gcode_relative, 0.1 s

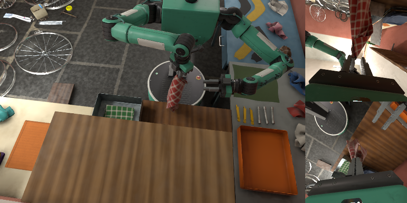R 552 -28 423, 0 0 -100, 72 70 0, 2. L 555 113 363, 3 -99 -10, 100 3 0, 31. Base. Camera 1161 -70 1277, -46 -7 -88, -13 99 -1

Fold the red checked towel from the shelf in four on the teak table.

T1 G91 G1 X0.0 Y0.0 Z0.0 A0.0 B0.0 C0.0 S0.0
